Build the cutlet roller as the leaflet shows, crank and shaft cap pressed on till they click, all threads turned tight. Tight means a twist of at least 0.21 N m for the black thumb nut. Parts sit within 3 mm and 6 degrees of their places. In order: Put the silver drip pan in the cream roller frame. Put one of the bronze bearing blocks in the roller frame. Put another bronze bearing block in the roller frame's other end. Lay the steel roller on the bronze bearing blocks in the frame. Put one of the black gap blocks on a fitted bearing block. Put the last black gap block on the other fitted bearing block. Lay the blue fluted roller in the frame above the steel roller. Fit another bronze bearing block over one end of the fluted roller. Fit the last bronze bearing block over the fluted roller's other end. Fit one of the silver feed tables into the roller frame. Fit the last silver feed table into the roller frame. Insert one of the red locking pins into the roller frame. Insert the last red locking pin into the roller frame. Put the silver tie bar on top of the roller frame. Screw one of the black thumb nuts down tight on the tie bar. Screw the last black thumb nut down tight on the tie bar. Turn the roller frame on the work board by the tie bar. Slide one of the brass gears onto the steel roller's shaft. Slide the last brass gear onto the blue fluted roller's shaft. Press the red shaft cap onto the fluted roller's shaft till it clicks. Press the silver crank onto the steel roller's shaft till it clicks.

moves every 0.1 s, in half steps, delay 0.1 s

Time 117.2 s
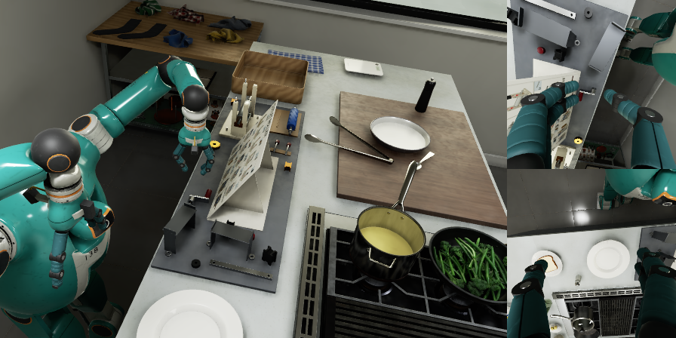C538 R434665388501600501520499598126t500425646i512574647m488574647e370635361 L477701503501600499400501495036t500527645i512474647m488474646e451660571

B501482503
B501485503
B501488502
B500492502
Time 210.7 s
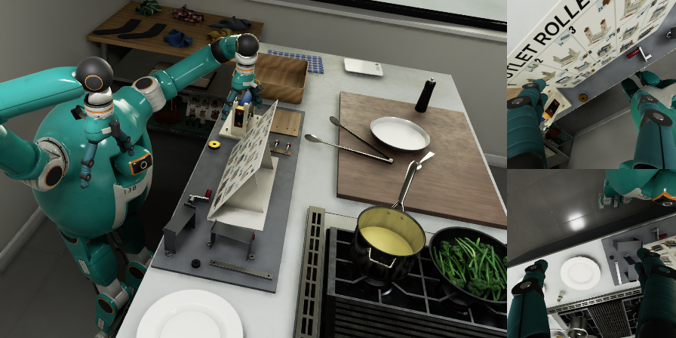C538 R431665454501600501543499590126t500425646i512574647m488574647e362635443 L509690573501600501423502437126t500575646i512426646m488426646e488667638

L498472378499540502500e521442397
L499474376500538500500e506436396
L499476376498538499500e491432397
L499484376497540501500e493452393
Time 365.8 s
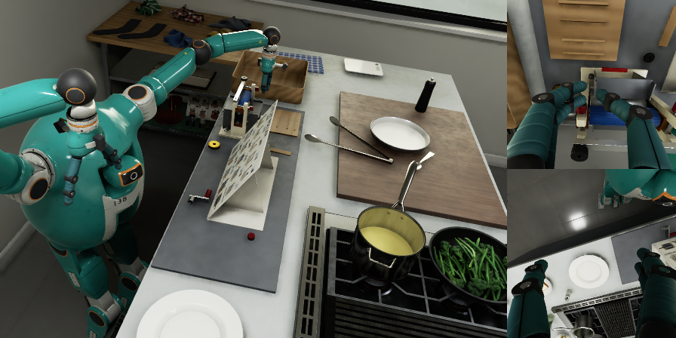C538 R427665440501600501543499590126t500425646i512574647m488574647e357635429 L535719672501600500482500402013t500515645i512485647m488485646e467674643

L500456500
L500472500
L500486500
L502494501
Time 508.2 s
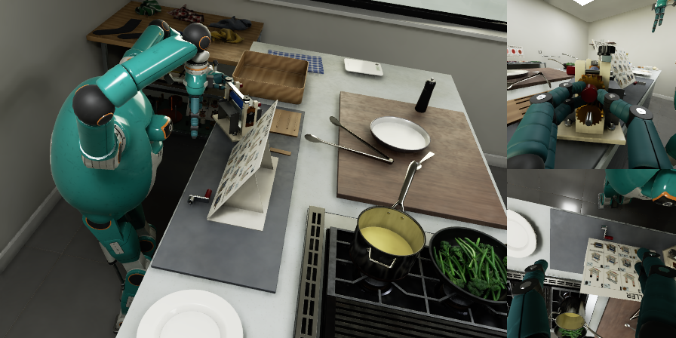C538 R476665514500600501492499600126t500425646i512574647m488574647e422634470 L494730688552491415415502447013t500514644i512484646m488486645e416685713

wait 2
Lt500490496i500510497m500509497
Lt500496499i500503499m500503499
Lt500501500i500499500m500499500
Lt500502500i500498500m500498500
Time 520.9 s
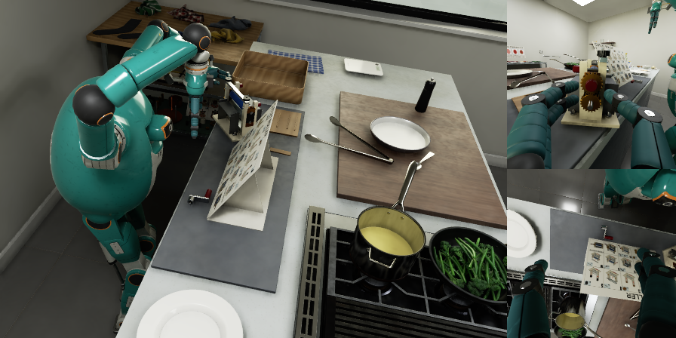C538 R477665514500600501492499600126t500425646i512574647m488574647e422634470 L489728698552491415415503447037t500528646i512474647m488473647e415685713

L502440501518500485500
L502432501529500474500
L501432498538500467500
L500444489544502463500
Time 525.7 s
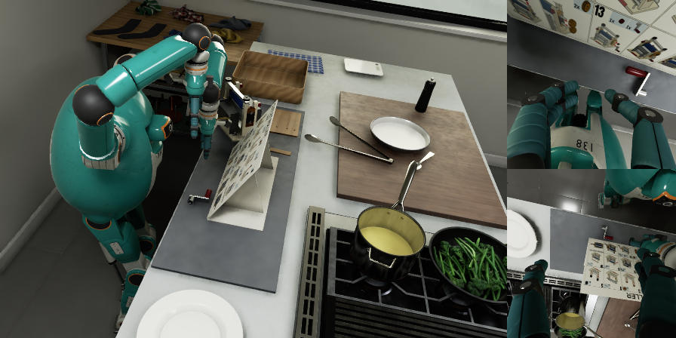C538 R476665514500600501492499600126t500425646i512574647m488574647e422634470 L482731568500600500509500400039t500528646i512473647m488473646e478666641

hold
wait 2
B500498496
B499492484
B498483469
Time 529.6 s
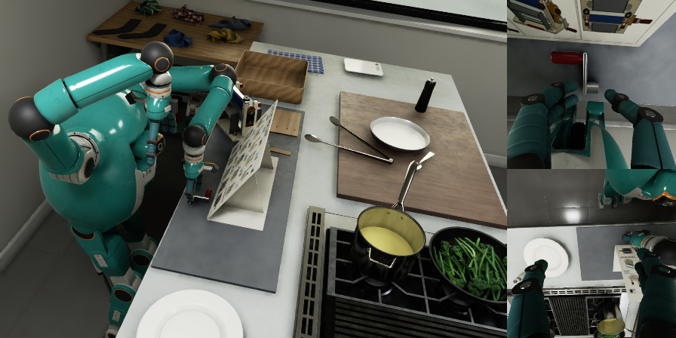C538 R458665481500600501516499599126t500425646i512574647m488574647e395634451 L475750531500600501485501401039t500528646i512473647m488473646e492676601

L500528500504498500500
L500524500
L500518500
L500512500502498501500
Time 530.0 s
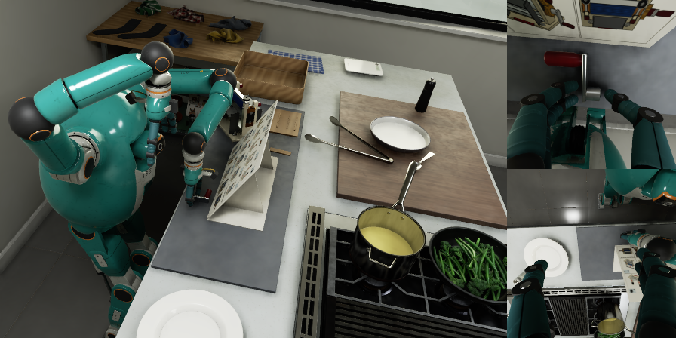C538 R458665481500600501516499599126t500425646i512574647m488574647e395634451 L475756531500600504486504401039t500528646i512473647m488473646e492679599

hold
hold
hold
L500500500t500495500i500506500m500505500
hold
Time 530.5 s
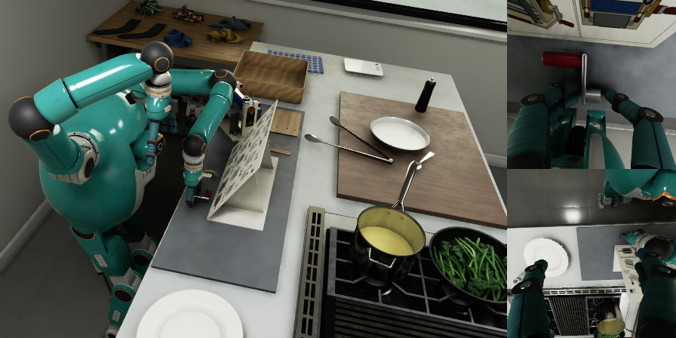C538 R458665481501600501516499599126t500425646i512574647m488574647e395634451 L475757531500600505487505401038t500528646i512473647m488473646e492680598

Lt500495500
Lt500495500i500506500m500504500
Lt500495500i500506500m500504500
Lt500495500i500506500m500504500
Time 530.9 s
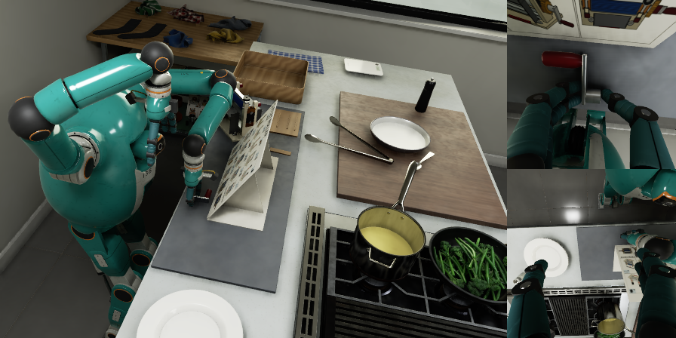C538 R458665481500600501516499599126t500425646i512574647m488574647e395634451 L475757531500600505487505401026t500522646i512480647m488478646e492680598

Lt500500499i500500499m500505500
Lt500496499i500504499m500501500
Lt500492497i500507497m500504498
Lt500487496i500510497m500506498
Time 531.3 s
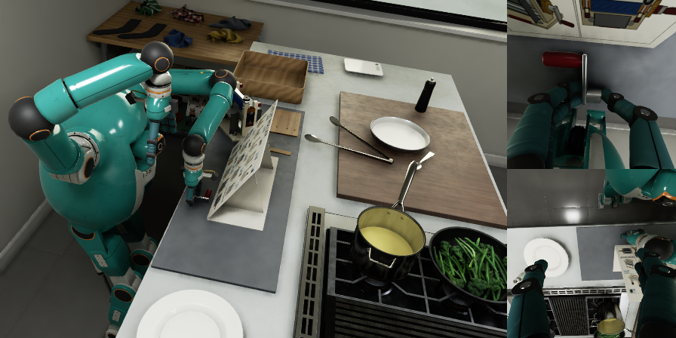C538 R458665481500600501516499599126t500425646i512574647m488574647e395634451 L475757531500600505487505401024t500521646i512481647m488480647e492680598

L498500499i500510497m500507498
L497500501500496500500i500510497
L493498502500490500500t500491496i500509497m500505498
L489498502500484500500t500493498i500508498m500503499
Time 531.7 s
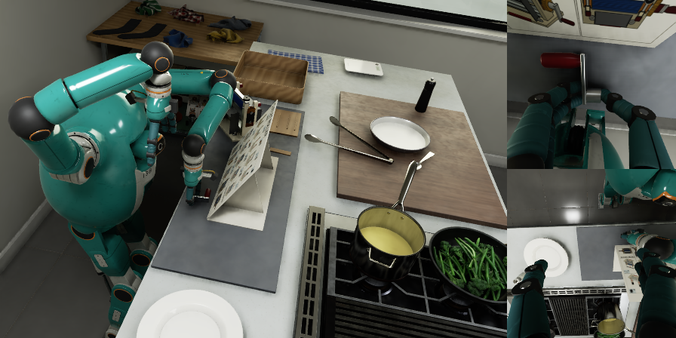C538 R458665481500600501516499599126t500425646i512574647m488574647e395634451 L475757531500600505489505401021t500519645i512481647m488481646e492680598

L484498503500478500500
L482500502500474500500
L484500503500476500500t500492497
L489500502500484500500
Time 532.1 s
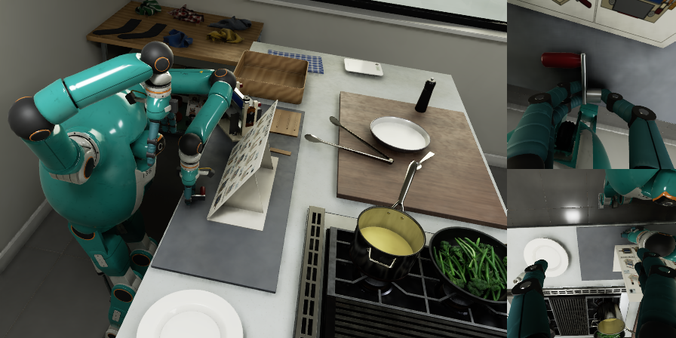C538 R458665481501600501516499599126t500425646i512574647m488574647e395634451 L471757532499600504505504400022t500520646i512481647m488481646e492679598

L495500502500490500500
L497500501
hold
hold
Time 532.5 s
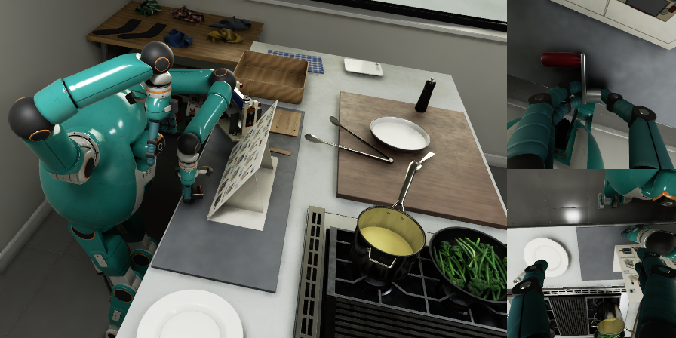C538 R458665481500600501516499599126t500425646i512574647m488574647e395634451 L470757532499600504512504401022t500520645i512481647m488481646e492679598

Lt500496499i500504499m500502500
Lt500501500i500501500m500501500
Lt500502500i500499500m500499500
Lt500502500i500497500m500497500
Lt500503500i500496500m500496500
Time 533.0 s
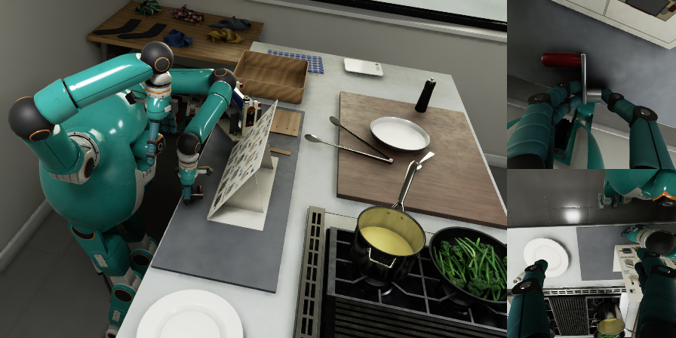C538 R458665481500600501516499599126t500425646i512574647m488574647e395634451 L470757532499600504512505401025t500522646i512480647m488480646e492679598

Lt500507500i500492500m500493500
Lt500506500i500494500
Li500496499
Li500499499
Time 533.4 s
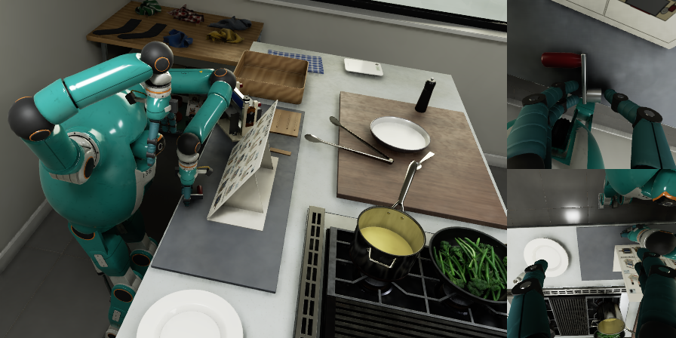C538 R458665481500600501516499599126t500425646i512574647m488574647e395634451 L470757532499600504512504401038t500528646i512473647m488474646e492679598

hold
L500496500
L500488500
L500476500
L500462500e492470504
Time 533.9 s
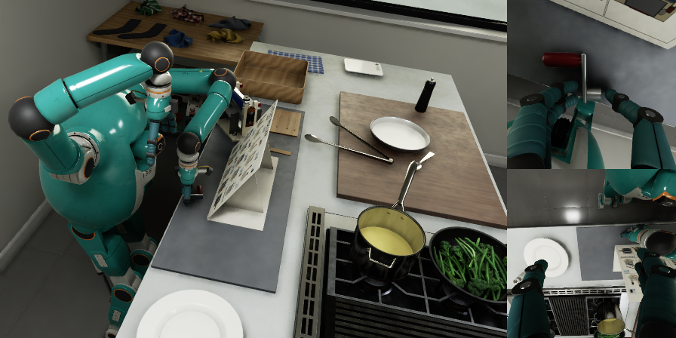C538 R458665481500600501516499599126t500425646i512574647m488574647e395634451 L470756532499600504512504401039t500529646i512473647m488473646e492678598

L500458500e492468504
L500466500
L500482500
L502490501
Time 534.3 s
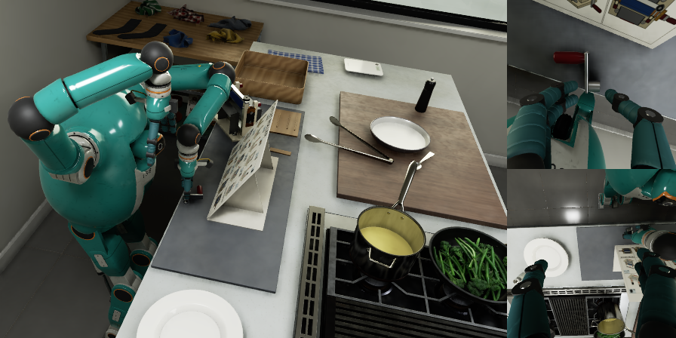C538 R458665481500600501516499599126t500425646i512574647m488574647e395634451 L470748532499600504512504401039t500529646i512472647m488473646e491673599

hold
hold
hold
L502500501501494498500t500498499i500501500m500501500
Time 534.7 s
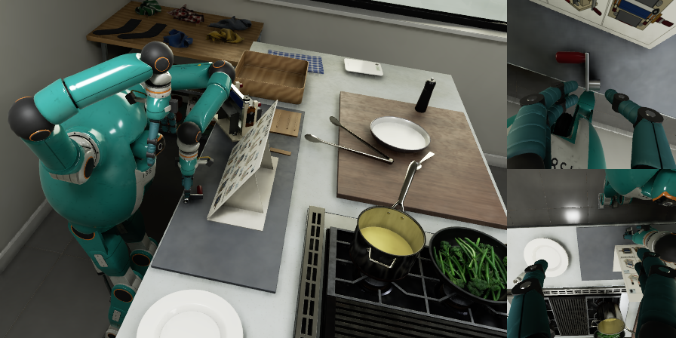C538 R458665481501600501516499599126t500425646i512574647m488574647e395634451 L470746532499600504512504401039t500529646i512472647m488473646e491672599

L503500503501484498500t500494498i500504499m500504499
L506500507501472498500t500498500i500501500m500501500
L509502510498460499500t500496499i500503499m500503499
L512502513499450497500t500500501i500501501m500501501
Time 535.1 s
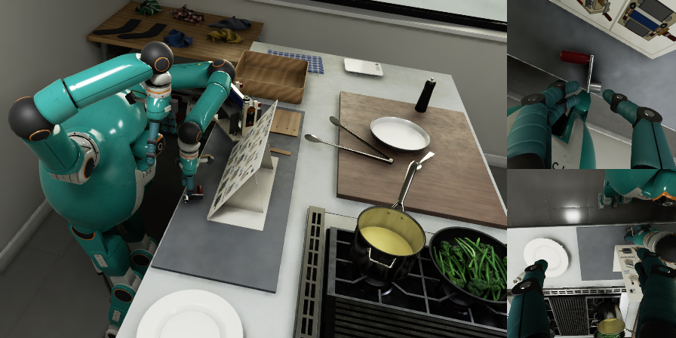C538 R458665481501600501516499599126t500425646i512574647m488574647e395634451 L471747533500600504527504404034t500525645i512474646m488475646e490671600

L513500516499444497500t500497500i500502500m500502500
L513500516499440497500t500501501m500500501
L513502516501440498500
L513500516500440500500
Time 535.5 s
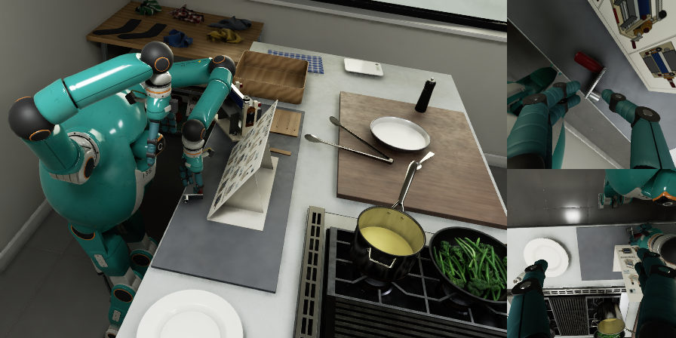C538 R458665481501600501516499599126t500425646i512574647m488574647e395634451 L474747536500600503564502424031t500524645i512476646m488476647e490669604

L513500516498440499500
L513502516499440497500
L513500516499440497500e494482515
L513500516501440498500
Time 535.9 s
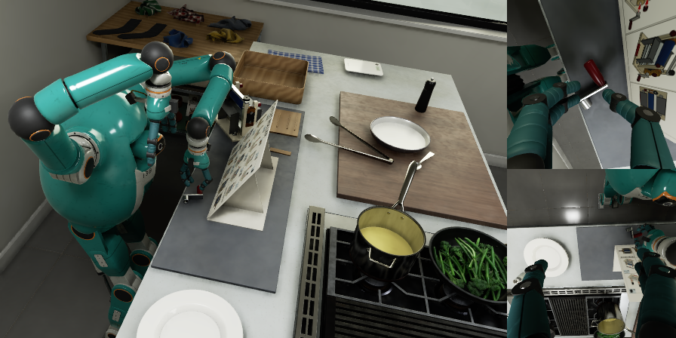C538 R458665481500600501516499599126t500425646i512574647m488574647e395634451 L477747540500600502591501460032t500525646i512476646m488475647e490668608

L513500516500440500500
L512500513498446499500
L511500510498454499500
L508500507500468500500
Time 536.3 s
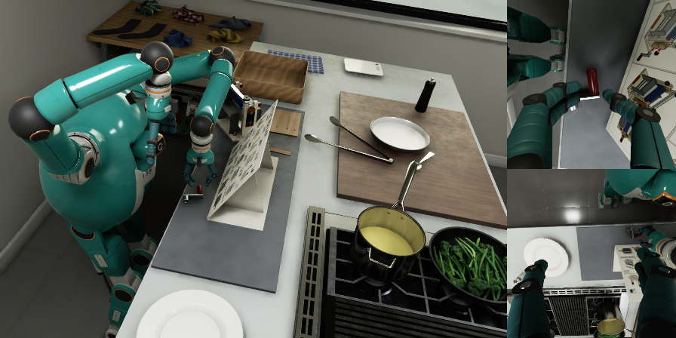C538 R458665481500600501516499599126t500425646i512574647m488574647e395634451 L480747543500600500600500501032t500525646i512476646m488475647e489665611

L504500506500480500500
L501500503
hold
L500500500500500500500
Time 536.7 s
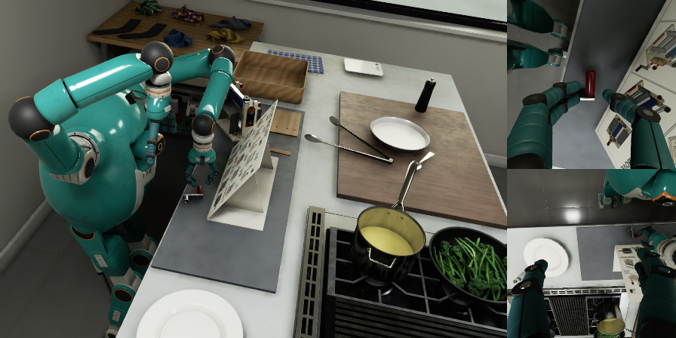C538 R458665481501600501516499599126t500425646i512574647m488574647e395634451 L480747544500600500599500514032t500525646i512476646m488475647e489664613

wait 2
L500504500
L500510500
L499518502498500499500
L499522502
L497524501497498501500
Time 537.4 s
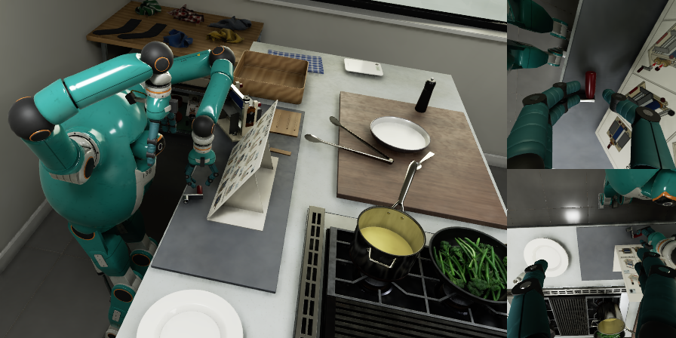C538 R458665481501600501516499599126t500425646i512574647m488574647e395634451 L480749544500600500599500514032t500525646i512476646m488475647e489665613

L497526501496500500500
L499526504
L499524502498500499500
L499518502
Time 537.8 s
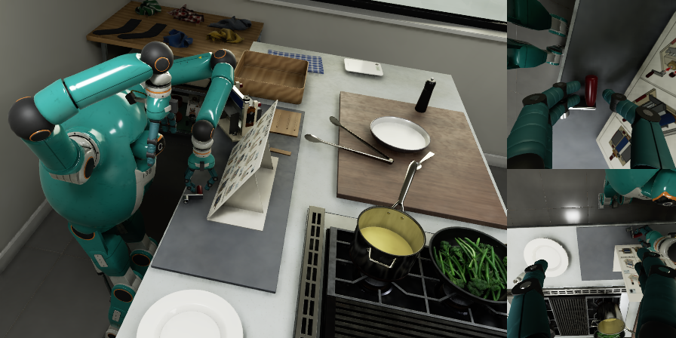C538 R458665481500600501516499599126t500425646i512574647m488574647e395634451 L480754544500600497599501514032t500525646i512476646m488475647e491668613

L500510500498500499500
L500504500
hold
hold
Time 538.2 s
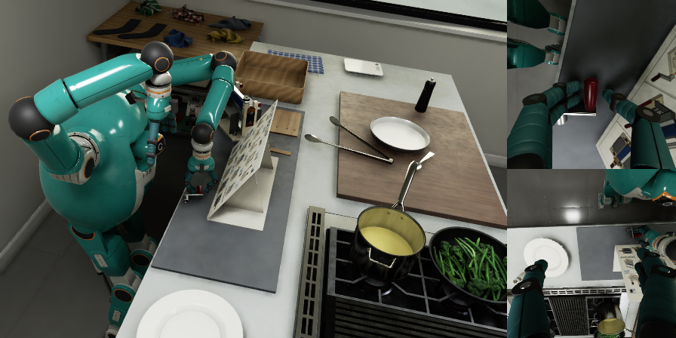C538 R458665481501600501516499599126t500425646i512574647m488574647e395634451 L480757544500600496599500514032t500525646i512476646m488475647e491670613

hold
L500502500
L500504500
hold
L500502500
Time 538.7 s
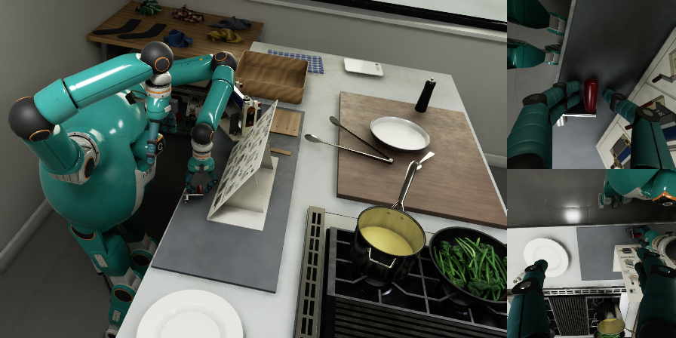C538 R458665481501600501516499599126t500425646i512574647m488574647e395634451 L480758544500600496599500514032t500525646i512476646m488475647e491670613

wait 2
Lt500492500i500507501m500509500
Lt500497499i500501500m500503499
Lt500487496i500509498m500510497
L500504500t500477490i500518493m500518493
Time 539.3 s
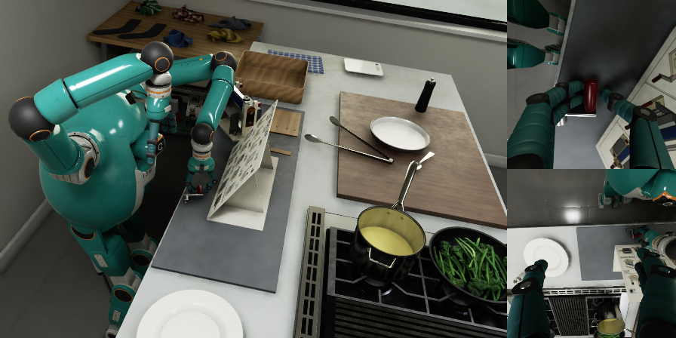C538 R458665481500600501516499599126t500425646i512574647m488574647e395634451 L480758544500600496599500514024t500521645i512479646m488480646e491670613

Lt500472486i500523491m500522491
L500500500t500477488i500519492
L500496500m500520492
L500490500
L500480504
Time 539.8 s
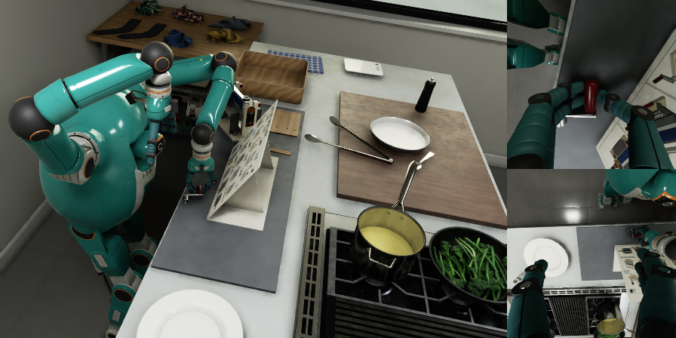C538 R458665481500600501516499599126t500425646i512574647m488574647e395634451 L480758544500600497599500514014t500514643i512484645m488484645e491670613

L501468515e490474522
L504456536500498500500
L508448558500496500500
L510446583499494502500
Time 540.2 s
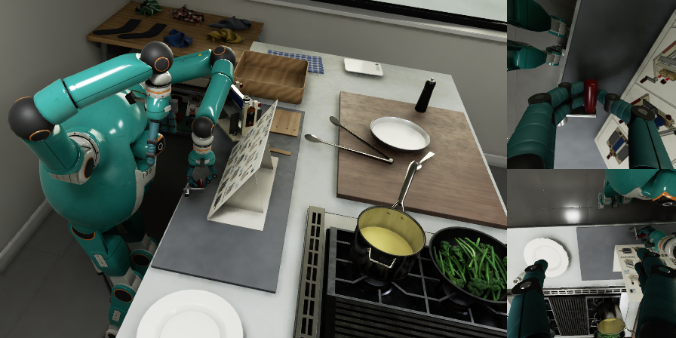C538 R458665481501600501516499599126t500425646i512574647m488574647e394634451 L480751548501600496599500515014t500514643i512484645m488484645e489665618

L513446603501494503500
L514446614502494501500
L513446616502494501500
L514448618502492501500e425488617
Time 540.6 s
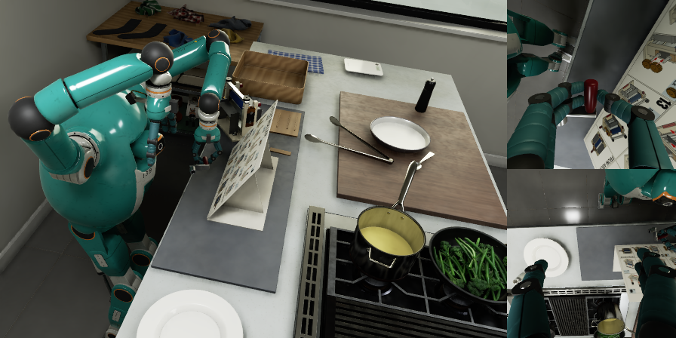C538 R458665481500600501516499599126t500425646i512574647m488574647e395634451 L483740569500600496598501519014t500514643i512484645m488484645e481660642

L514448618502492501500
L514448618502492501500
L516448619504492501500
L516448619504494501500
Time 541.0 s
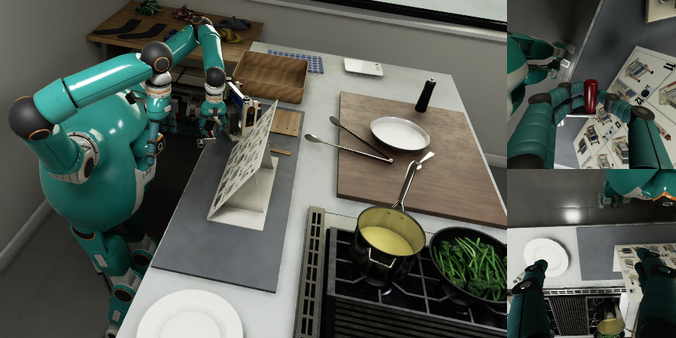C538 R458665481500600501516499599126t500425646i512574647m488574647e394634451 L486728595500600496597501525014t500514643i512484645m488484645e464660667

L516448619502494501500
L513448620503492499500
L513446620504492500500
L516446619504492501500
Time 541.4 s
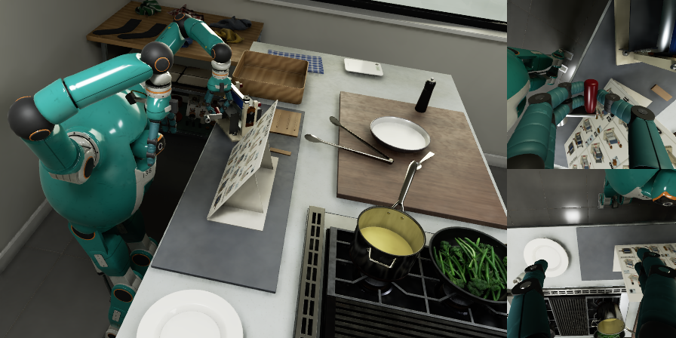C538 R458665481500600501516499599126t500425646i512574647m488574647e394634451 L488717620500600497596501529014t500514643i512484645m488484645e445665682

L518446620502492501500m500521491
L518450620502492501500
L515454621502492501500
L513466609504494501500
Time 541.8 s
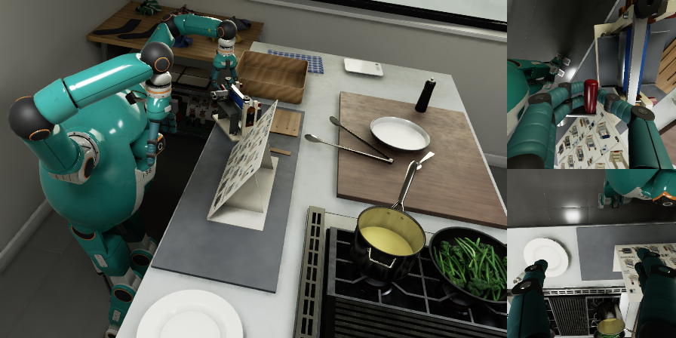C538 R458665481500600501516499599126t500425646i512574647m488574647e394634451 L491706646500600497594501535014t500515643i512484645m488484645e433669688

L511480587504496500500
L511488568503496499500
L511490564502496501500
L510492578502494501500
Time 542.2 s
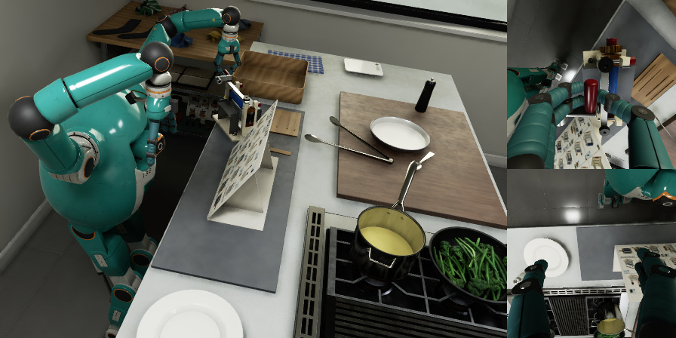C538 R458665481501600501516499599126t500425646i512574647m488574647e394634451 L493701666500600498592500538014t500515643i512484645m488484645e428671689

L513496605503492499500
L513504620503492499500
L514516618502494501500
L513538603502494501500
